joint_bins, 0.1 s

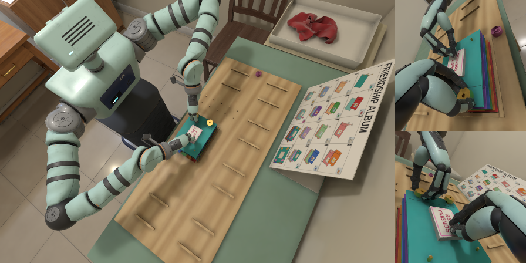R joints 87 69 -66 123 77 -30 47, 510 -24 866, 0 48 -88, 62 69 38, 0, tips 12 35 104, 19 42 105, 3 40 104. L joints 114 73 -86 129 96 -54 46, 472 76 860, -1 2 -100, -55 83 2, 18, tips 14 -25 104, 17 -55 105, 3 -55 105. Torso joints 103. Base. Camera 739 -164 1551, -29 24 -93, 84 53 -13

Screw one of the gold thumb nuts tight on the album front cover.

128 128 128 128 128 128 128 0 128 128 128 128 128 128 128 128 128 118 123 139 112 174 115 57 10 128 128 128 128 128 128 128 128 128 128 128 128 128
